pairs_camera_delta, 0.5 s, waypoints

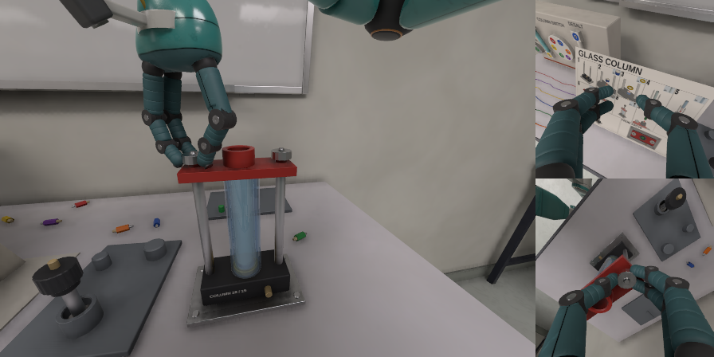R -86 -30 219, -1 93 36, -89 -17 42, 15, tips 0 -16 145, 12 15 146, -12 16 146. L -533 -68 56, -44 24 86, 85 -18 49, 31, tips 0 25 145, 12 -24 147, -12 -23 146. Base. Head -42 21. Camera 1059, 0 -93 -36

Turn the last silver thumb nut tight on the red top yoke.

R: position x=-1 y=+0 z=+0 rotation rx=-0.2 ry=+63.3 rz=+24.7 grip=-14 thumb thumb_x=+0 thumb_y=+26 thumb_z=-13 index index_x=+0 index_y=-19 index_z=-8 middle middle_x=+0 middle_y=-21 middle_z=-9 | L: position x=+0 y=-1 z=+0 grip=+1 thumb thumb_x=+0 thumb_y=+0 thumb_z=+0 index index_x=+0 index_y=+0 index_z=+0 middle middle_x=+0 middle_y=+0 middle_z=+0 | base forward=+0 left=+0 turn_left=+0.0 | head pan=+0.1 tilt=+0.0
